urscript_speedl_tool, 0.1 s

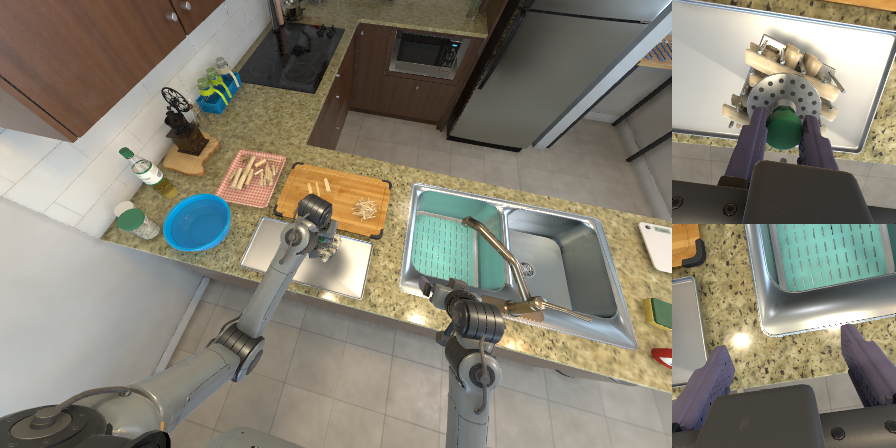R 292 652 136, 13 87 48, 97 0 -26, 94. L -44 698 311, 3 99 12, 95 1 -31, 30. Base. Head 15 63. Camera 1814, 0 89 45, 100 0 0

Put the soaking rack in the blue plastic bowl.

speedl(in_tool([0.000, 0.000, 0.000, 0.00, 0.00, 0.00]), a=5) # right
rq_move(0) # right
speedl(in_tool([0.031, -0.034, -0.082, 0.00, 0.13, -0.15]), a=5) # left
rq_move(201) # left
set_base([0.000, 0.000, 0.00])
set_head([0.00, 0.00])
